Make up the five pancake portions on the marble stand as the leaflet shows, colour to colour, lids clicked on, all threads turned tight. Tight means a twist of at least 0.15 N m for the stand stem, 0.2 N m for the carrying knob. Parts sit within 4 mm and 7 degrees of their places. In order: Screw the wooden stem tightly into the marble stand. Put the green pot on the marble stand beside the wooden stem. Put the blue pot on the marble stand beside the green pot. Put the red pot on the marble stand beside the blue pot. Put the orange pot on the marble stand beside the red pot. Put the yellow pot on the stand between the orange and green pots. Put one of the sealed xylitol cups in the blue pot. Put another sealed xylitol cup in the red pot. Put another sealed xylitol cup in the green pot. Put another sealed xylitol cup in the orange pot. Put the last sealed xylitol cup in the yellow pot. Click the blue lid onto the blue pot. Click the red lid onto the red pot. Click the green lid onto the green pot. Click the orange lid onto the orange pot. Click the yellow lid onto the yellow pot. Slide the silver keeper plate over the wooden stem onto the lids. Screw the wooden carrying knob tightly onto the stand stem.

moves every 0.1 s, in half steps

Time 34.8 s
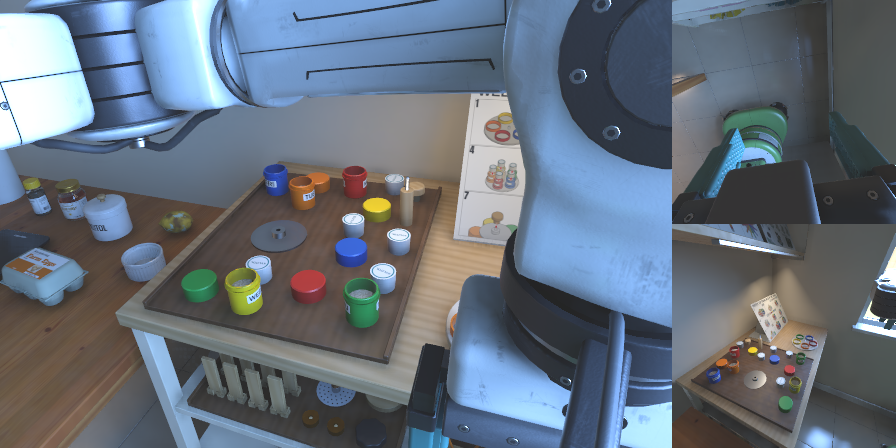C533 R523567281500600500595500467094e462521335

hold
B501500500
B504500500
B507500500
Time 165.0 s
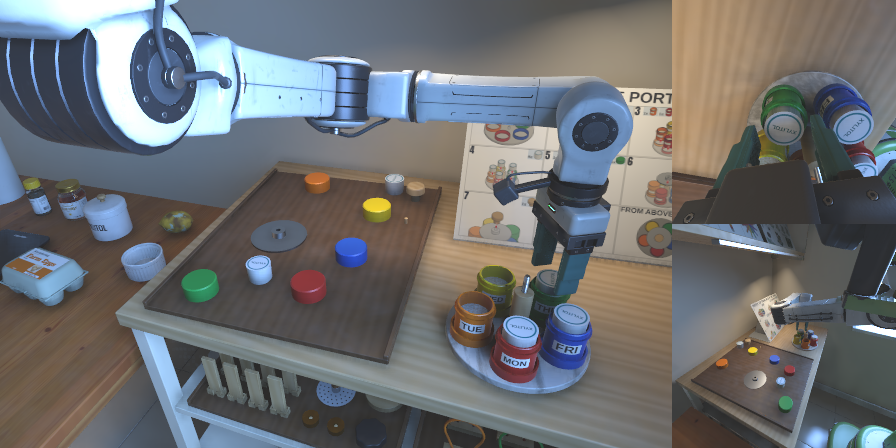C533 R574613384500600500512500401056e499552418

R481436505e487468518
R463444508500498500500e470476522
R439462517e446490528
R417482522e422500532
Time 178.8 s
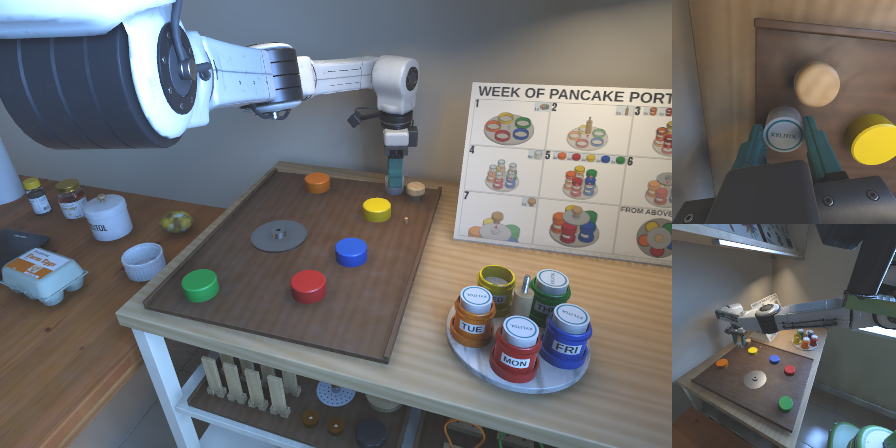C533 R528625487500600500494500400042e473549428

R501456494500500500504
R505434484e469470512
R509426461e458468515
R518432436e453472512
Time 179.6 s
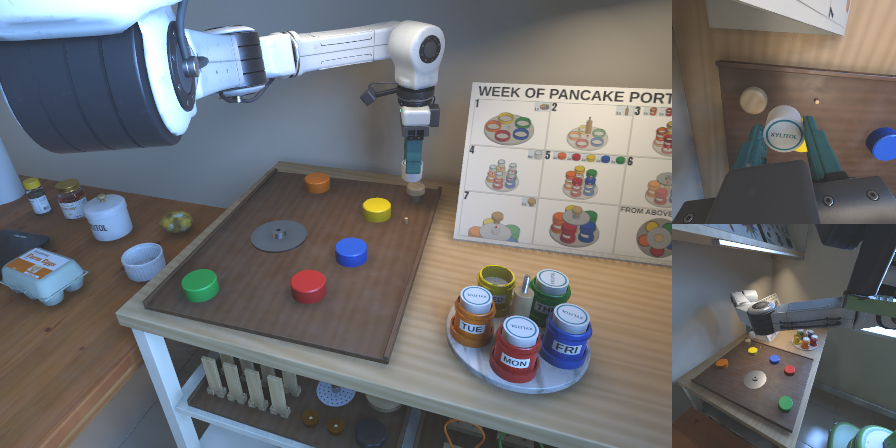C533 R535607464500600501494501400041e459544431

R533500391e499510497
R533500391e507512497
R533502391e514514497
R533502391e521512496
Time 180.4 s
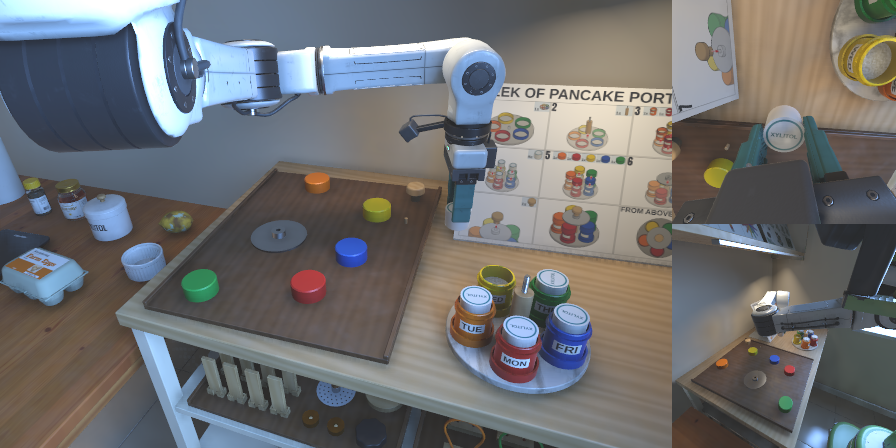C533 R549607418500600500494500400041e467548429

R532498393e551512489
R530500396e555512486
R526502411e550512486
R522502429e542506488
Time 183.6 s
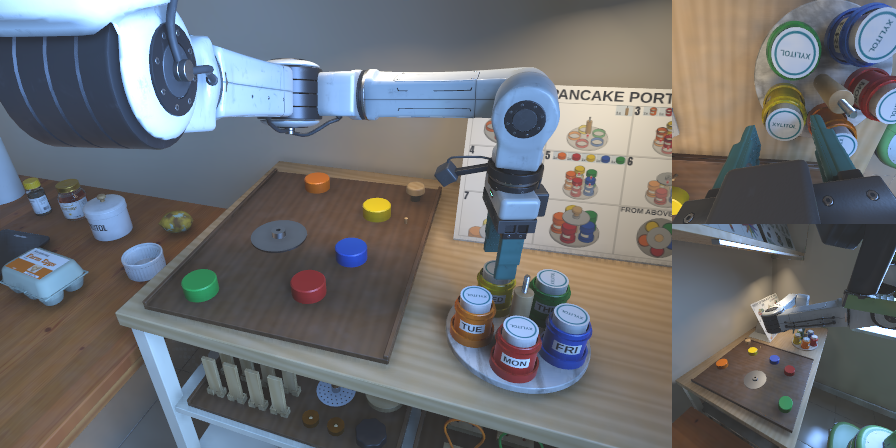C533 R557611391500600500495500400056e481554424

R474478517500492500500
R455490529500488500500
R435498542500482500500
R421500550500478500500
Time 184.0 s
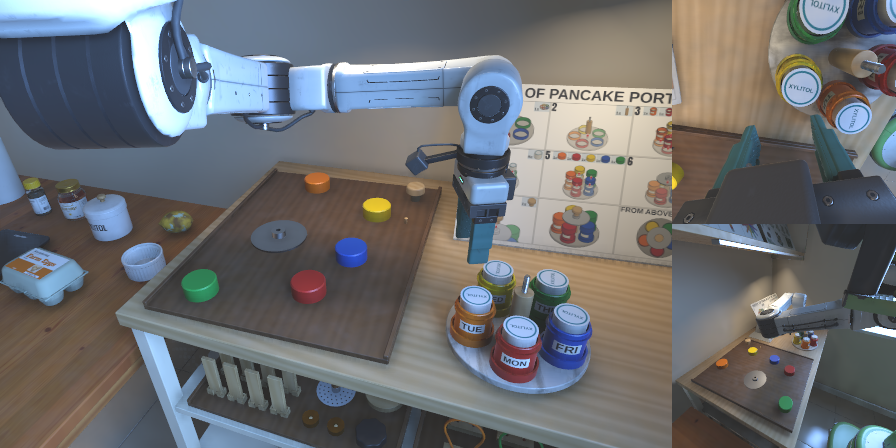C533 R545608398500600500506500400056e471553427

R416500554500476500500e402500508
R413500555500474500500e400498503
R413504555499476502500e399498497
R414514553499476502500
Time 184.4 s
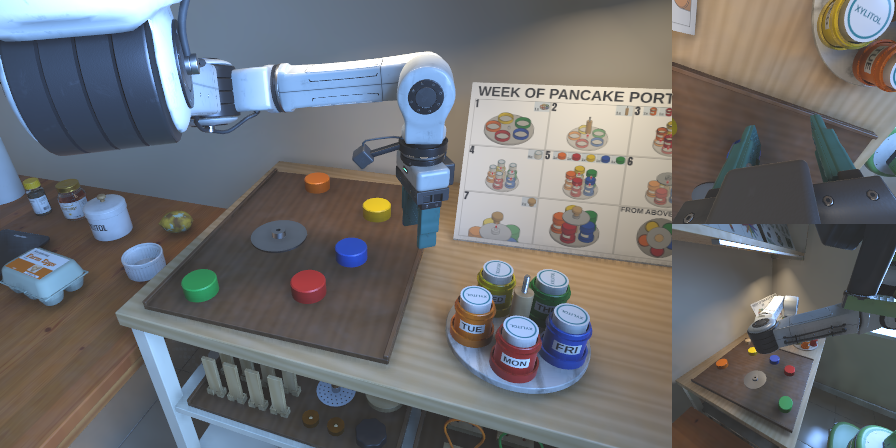C533 R527609410500600500524500403056e449553428

R416526554500476500500
R420540552500476500500
R422548551500478500500
R428546545501480503500e430512472
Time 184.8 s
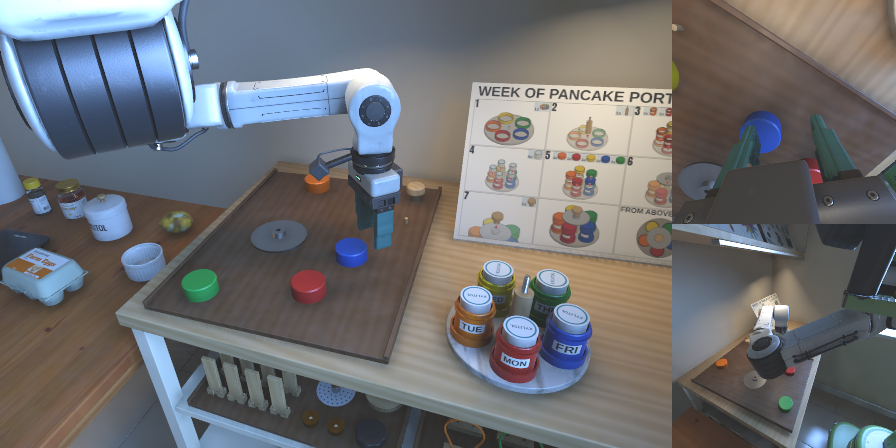C533 R510618421500600500540500408056e429557422

R440536538502484501500e444504476
R458522526500488500500
R476510516500492500500
R489502507
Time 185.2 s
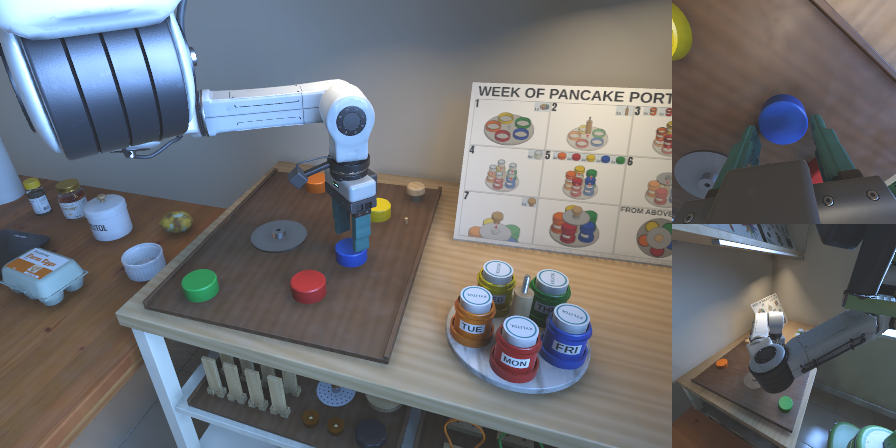C533 R503622426500600500547500412056e420558418

hold
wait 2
R500500500500500500515
hold
hold
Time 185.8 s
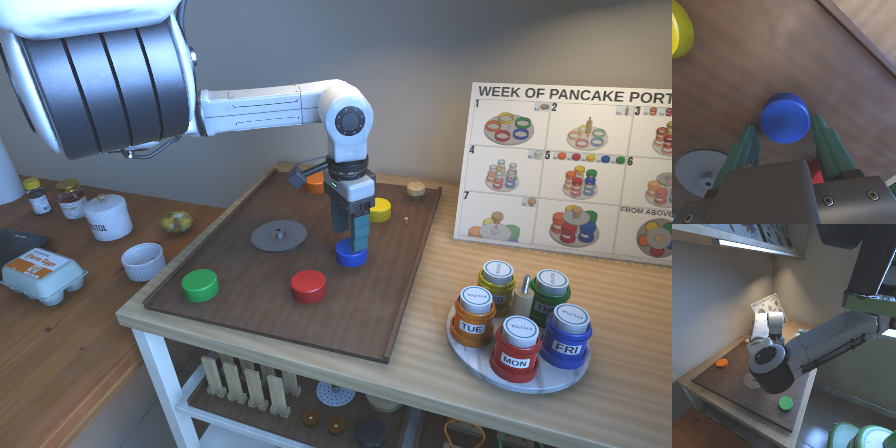C533 R502622426500600500547500412063e420558418

hold
hold
hold
R501502498
R501510498
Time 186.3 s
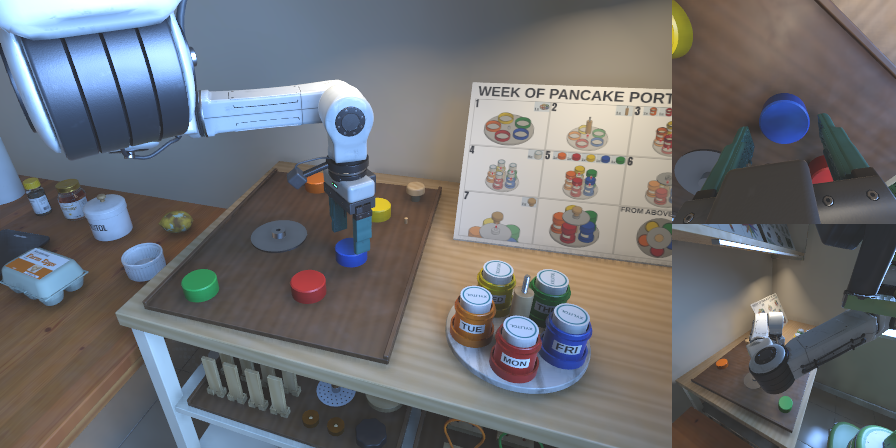C533 R502622426500600500547500412071e420558418

R500520500
R500528500
R500530500
R500526500
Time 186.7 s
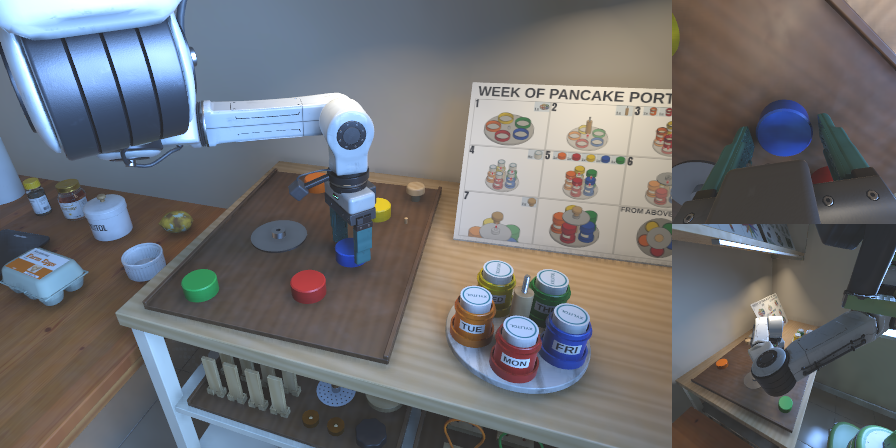C533 R502628426500600500547500412071e420561417

R500516500
hold
R500502500
hold
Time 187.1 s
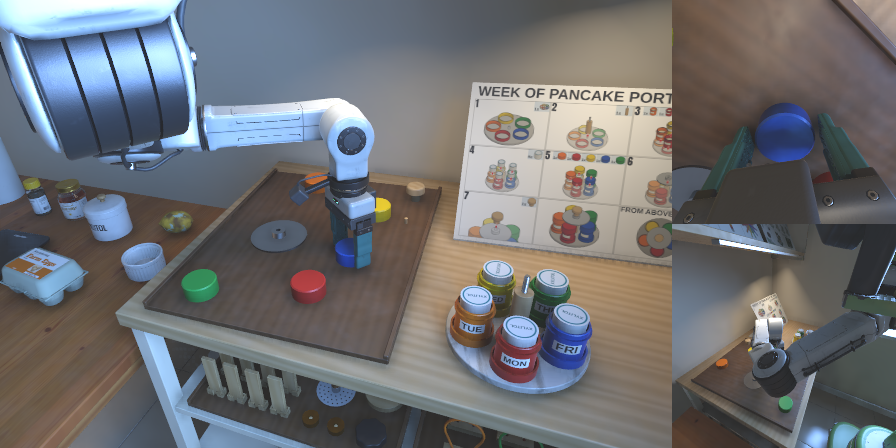C533 R502630426500600500547500412071e420562416

hold
hold
R501498498500500500481
hold
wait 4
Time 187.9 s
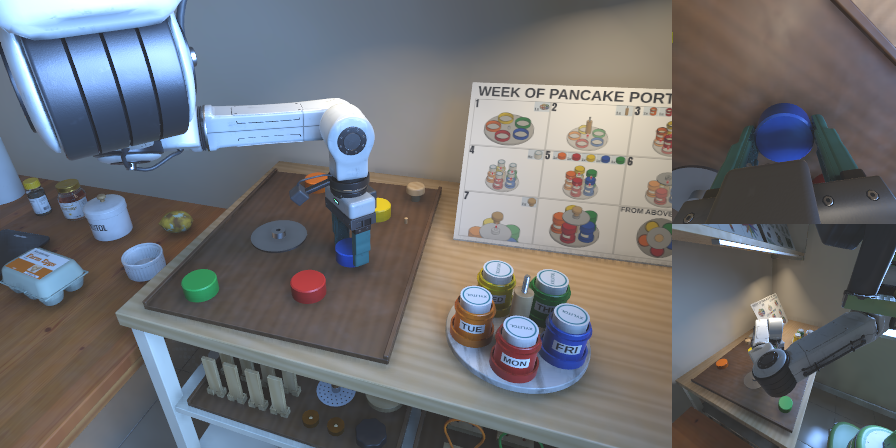C533 R502630426500600500547500412058e421562416

hold
hold
hold
R500492500
R501482498
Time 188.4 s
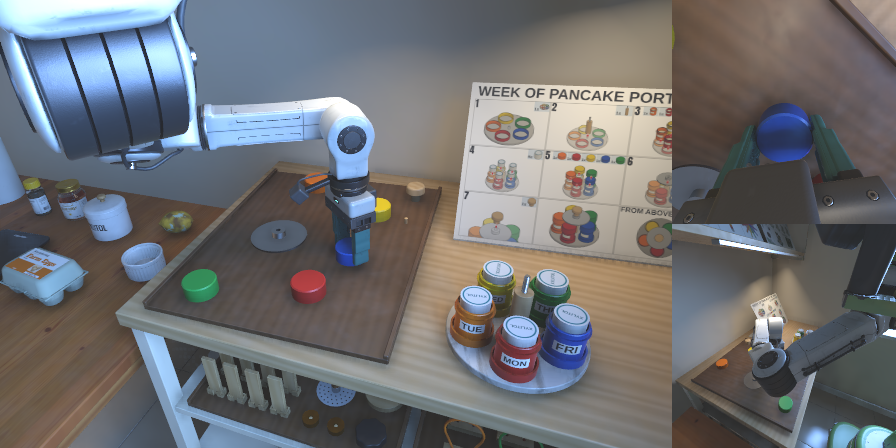C533 R502629426500600500547500412056e420562416

R507460492
R518440485
R534428471e530470528
R548424459e548470533
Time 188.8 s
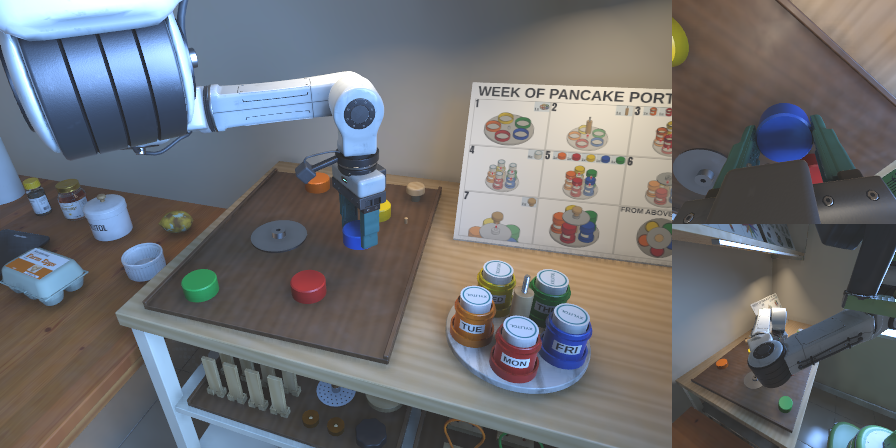C533 R507616421500600500547500412056e423558420

R559426449e562476533
R563432447e573478530
R567442443e581482528
R571450440e590486524
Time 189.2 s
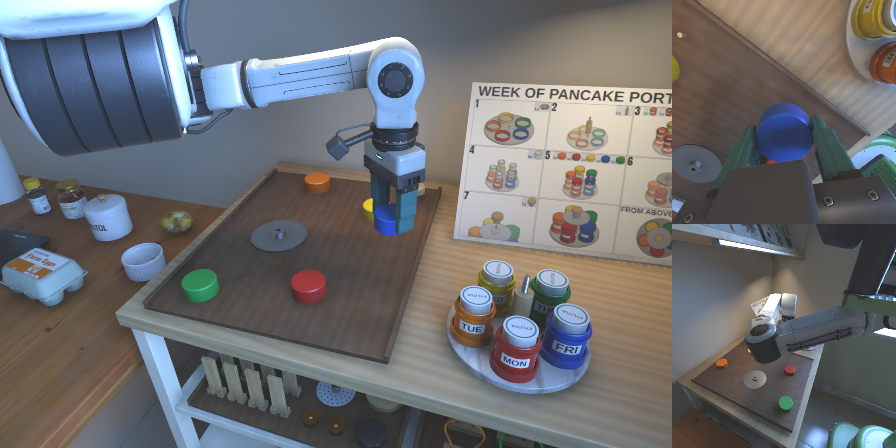C533 R521602410500600500547500412056e438553426

R576468436e598488519
R578484433e604470518
R581496432e607476508
R580498434e604490497
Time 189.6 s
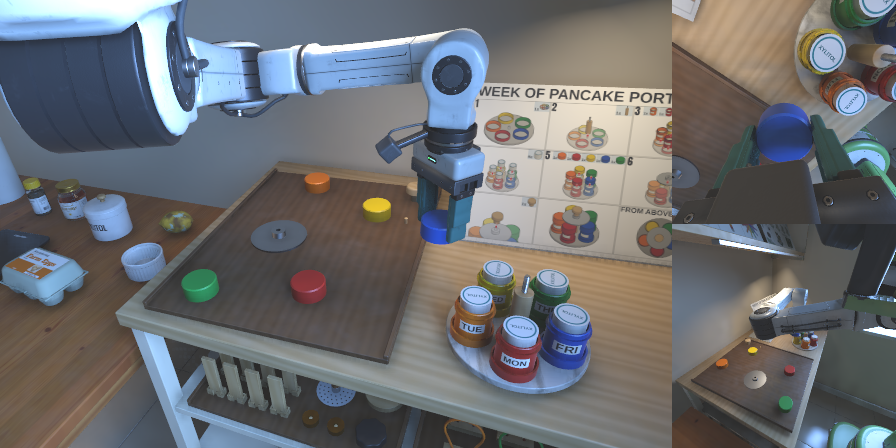C533 R538599396499600500547500412056e460548430

R579500431e603502488
R579500431e605502481
R581500432e603500476
R580498434
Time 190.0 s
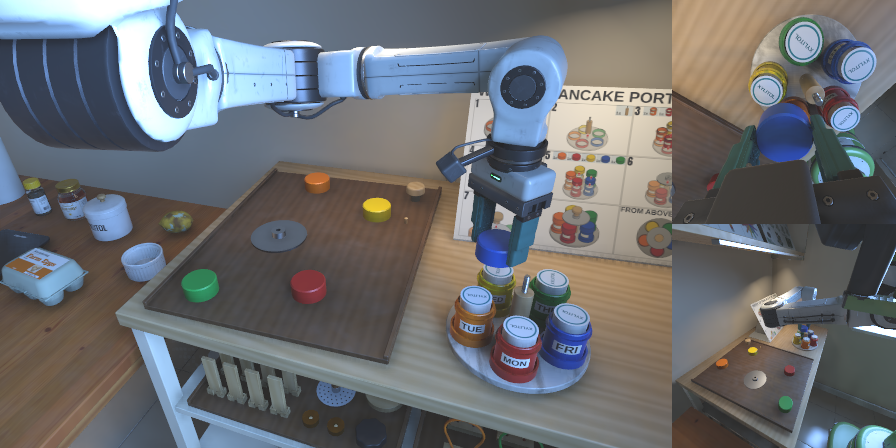C533 R555599381499600500547500412056e483548426

R578498433
R577504434
R567514443
R554526453e559506463
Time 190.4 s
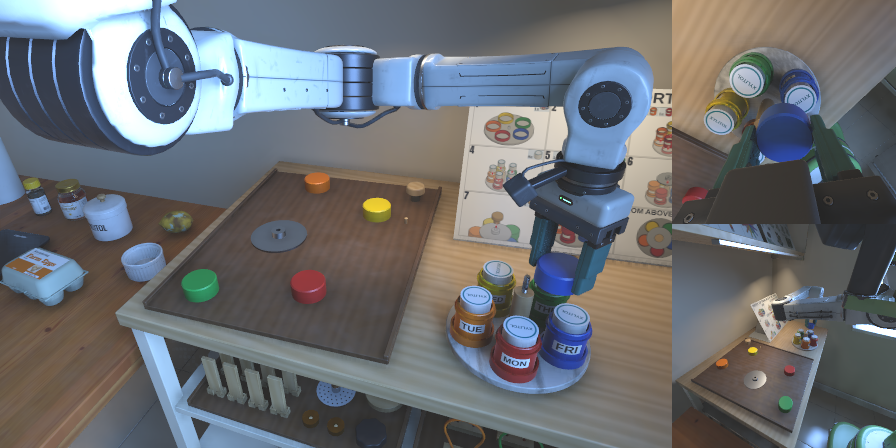C533 R569600370499600500547500412056e502549418

R535536470
R519540484
R509530494
R501518498
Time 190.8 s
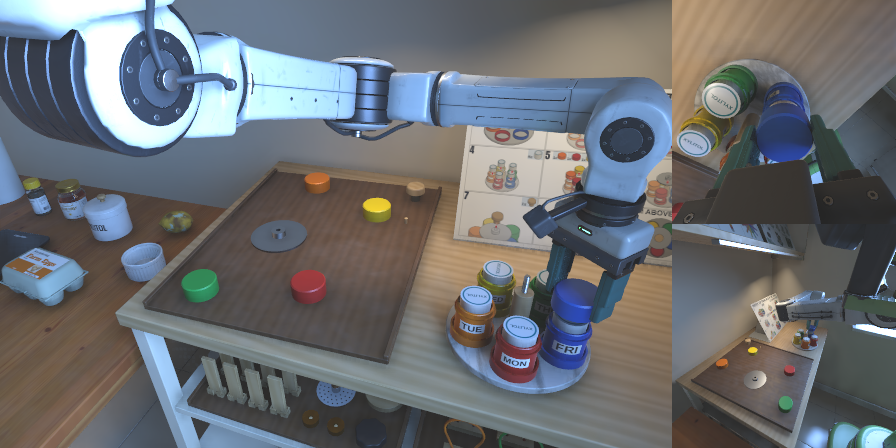C533 R574608365500600500547500412056e507552413

hold
R499502502
hold
hold
R501510498
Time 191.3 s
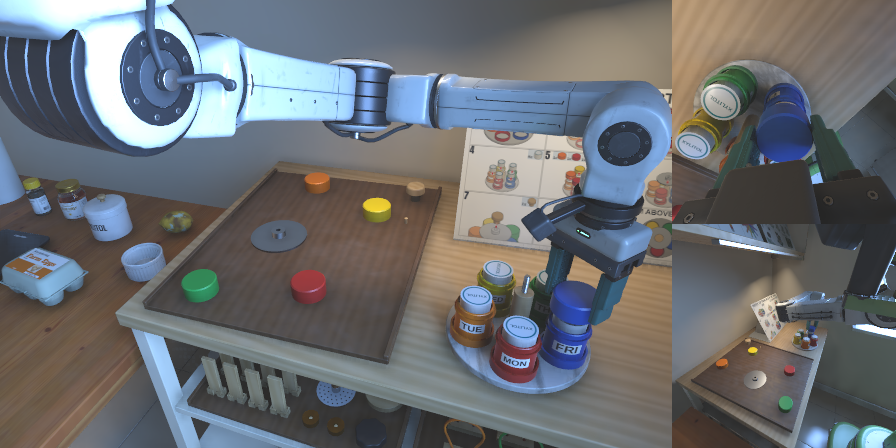C533 R574609365500600500547500412056e507553413

R501520498
R500524500
R500520500
R500516500
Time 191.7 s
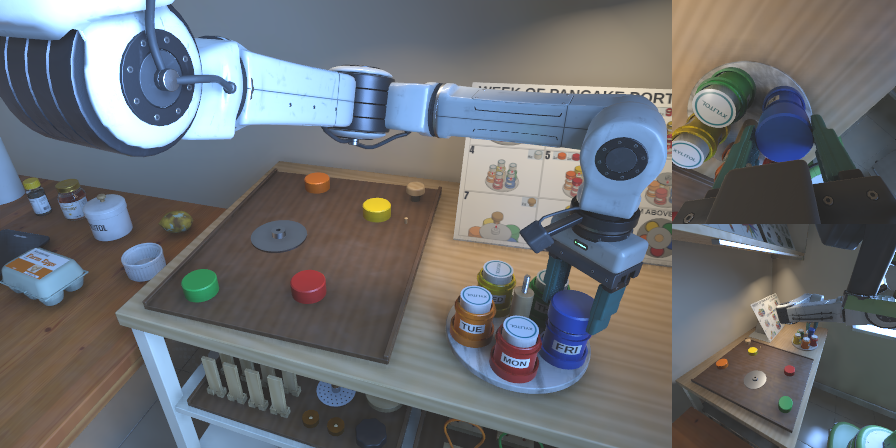C533 R574613365500600500547500412057e506555413

R500512500
R500508500
hold
hold
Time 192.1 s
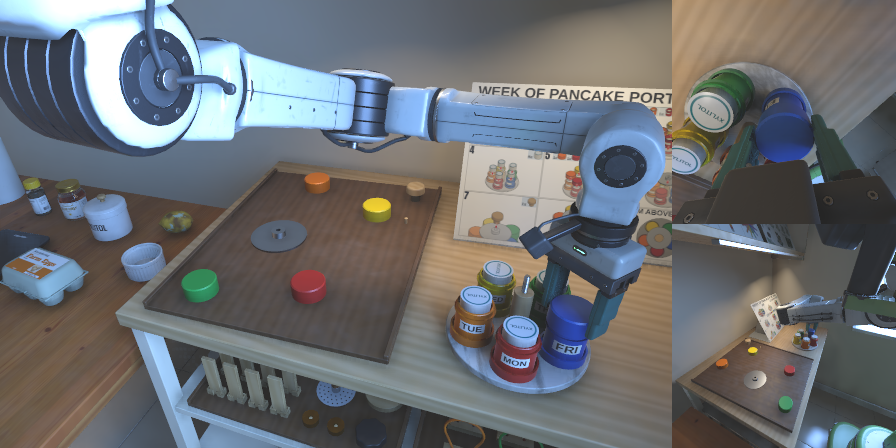C533 R574615365500600500547500412058e506556412

hold
R498498499500500500490
hold
R500500500
R500504500
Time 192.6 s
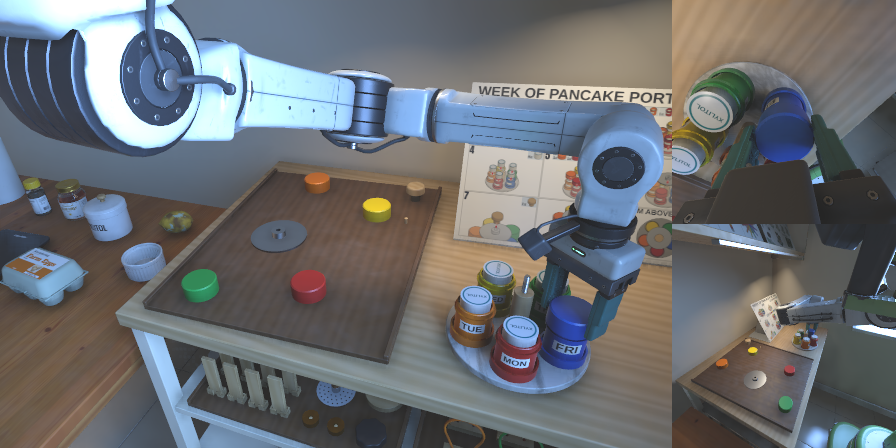C533 R574615365500600500547500412058e506556412

R500508500
R500512500
R500514500
R500518500
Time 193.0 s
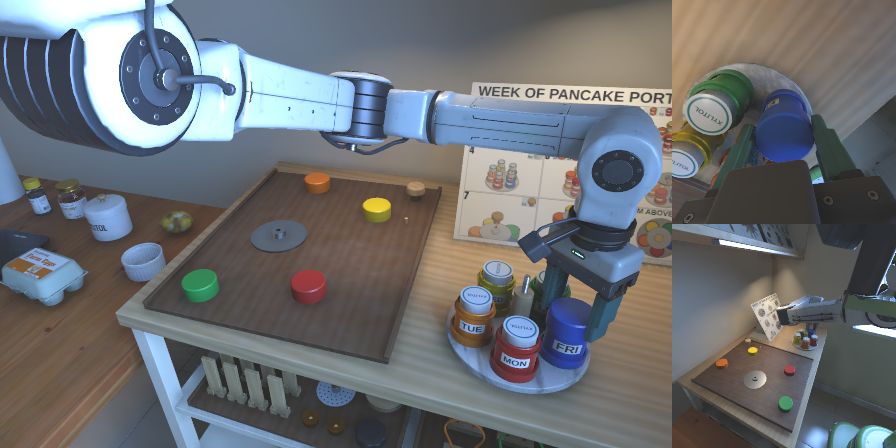C533 R574616365500600500547500412058e506557412

R498520499
hold
hold
R497512501e499500502
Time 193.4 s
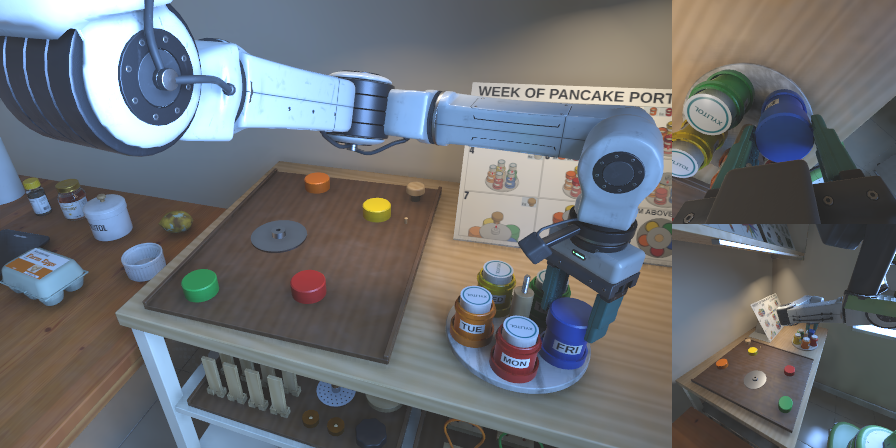C533 R574616365500600501547500412058e506557412

R498504499
R498498499
R498492499
R498490499
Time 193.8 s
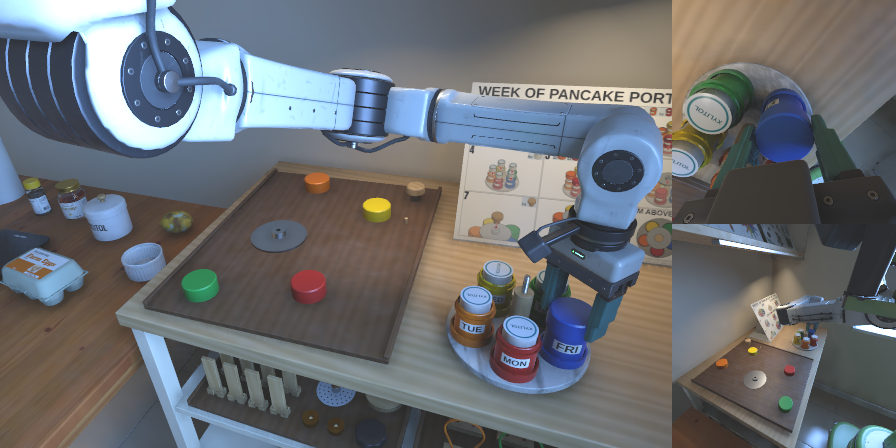C533 R574616365500600500547500412058e506556412

R500492500
hold
hold
R500502500
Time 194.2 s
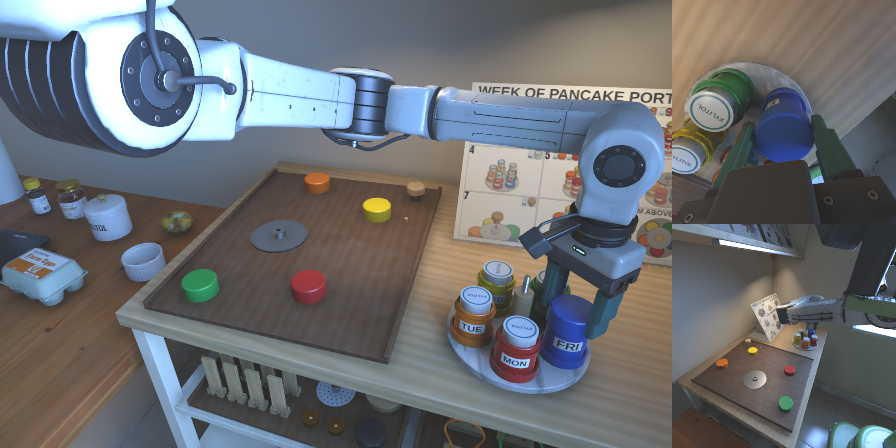C533 R574615365500600500547500412058e506555413

R500506500
R500508500
R500506500
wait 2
R500502500500500500510
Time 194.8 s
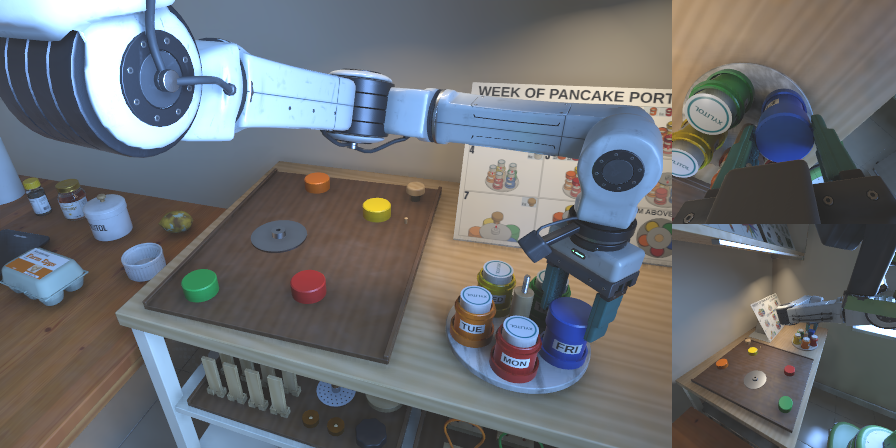C533 R574616365500600500547500412058e506556412

R500502500500500500508
hold
hold
R498494499
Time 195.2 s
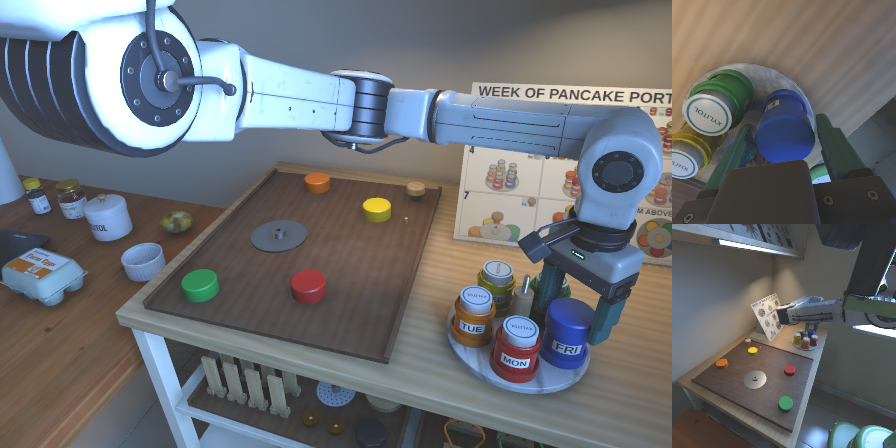C533 R574616365500600500547500412066e506556412

R498486499
R500470500
R500446500
R495436501
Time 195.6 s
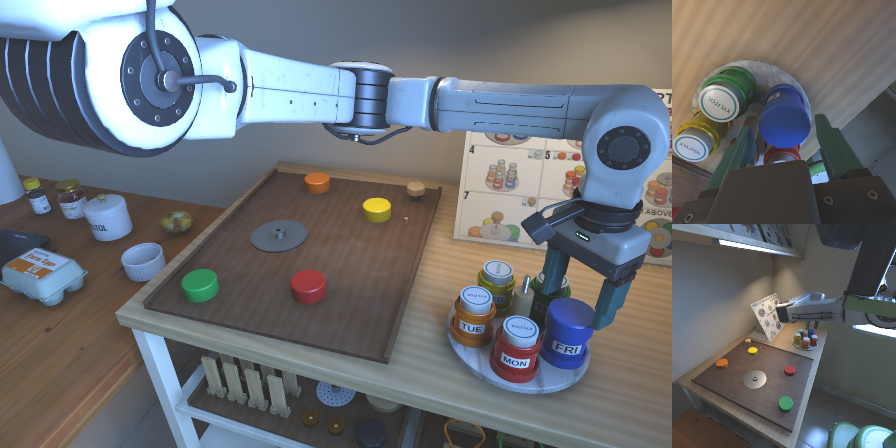C533 R574610365500600500547500412066e507554413

R487442506e496468514
R468460514e477476523
R445480521
R423494531
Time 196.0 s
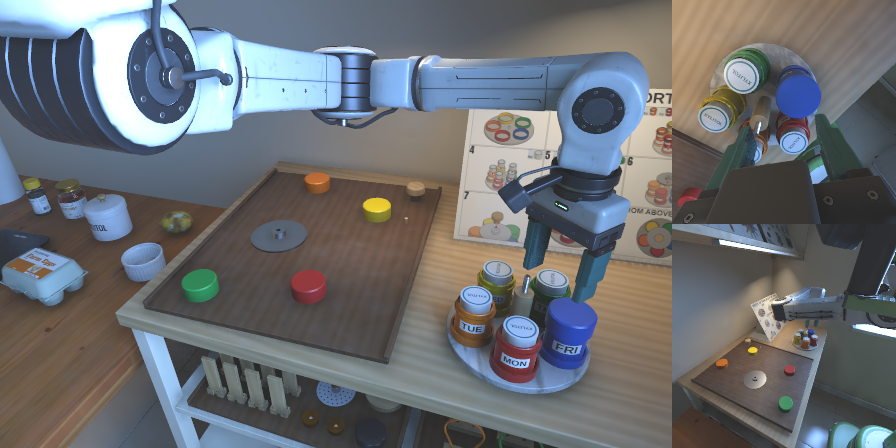C533 R565601369500600500547500412066e502549418

R409498539500498500500
R402500542e402506539
R398500541e395502535
R398500541e392500528
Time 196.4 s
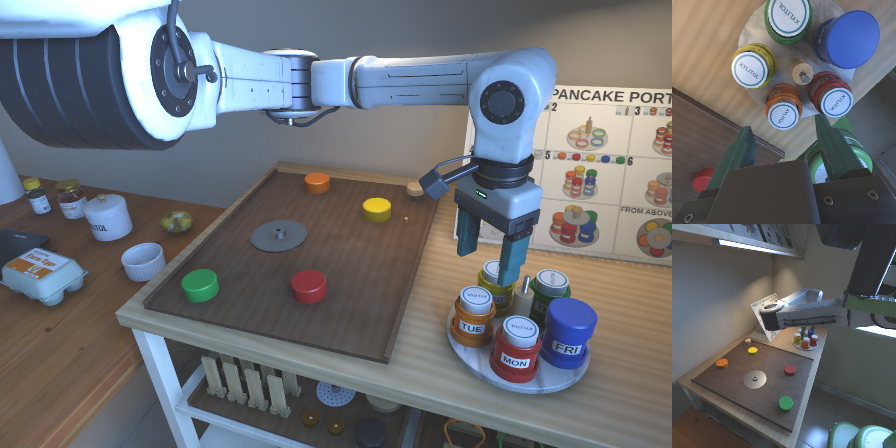C533 R547601376501600500548500412066e481551426

R398500541499498502500e387500521
R400502542
R398502541
R400512542
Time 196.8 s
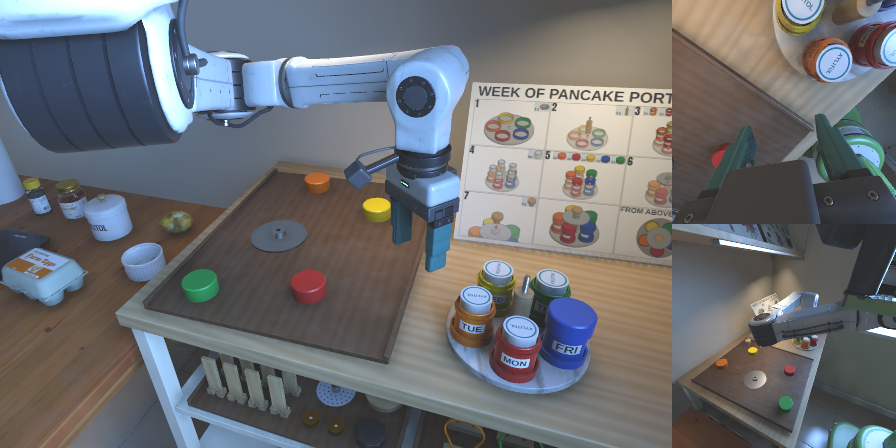C533 R523602386501600500548499413066e455551429

R401526541e374500485
R405540538501498503500e376500477
R407550538e378504466
R412556538e379504457
